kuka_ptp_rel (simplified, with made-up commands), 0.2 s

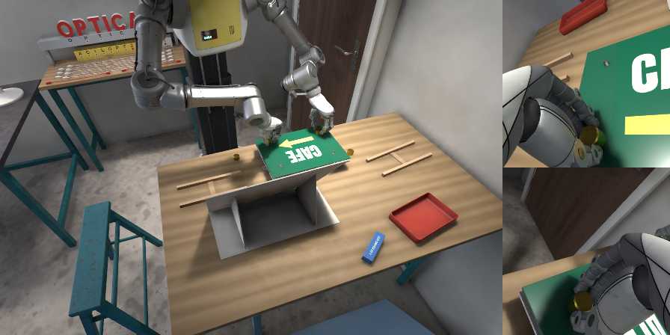R joints 63 35 -77 99 96 -53 -48, 537 13 82, 1 0 -100, -39 92 -1, 17, tips 16 34 133, 26 68 135, 6 67 134, -11 47 60. L joints 20 36 -42 116 6 -91 72, 578 235 82, 0 -1 -100, -94 -34 1, 17, tips 16 -32 134, 26 -66 136, 6 -65 134, -11 -47 60. Torso joints 829. Base. Camera 1284 -437 819, -63 30 -71, 47 88 -4

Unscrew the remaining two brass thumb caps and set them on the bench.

R: PTP_REL {A1 1.56, A2 -4.26, A3 1.59, A4 -7.34, A5 7.48, A6 -11.00, A7 -18.91}
R: GRIP(2.9)
L: PTP_REL {A1 1.47, A2 -9.03, A3 2.59, A4 -6.11, A5 -7.68, A6 -14.42, A7 13.26}
L: GRIP(2.4)
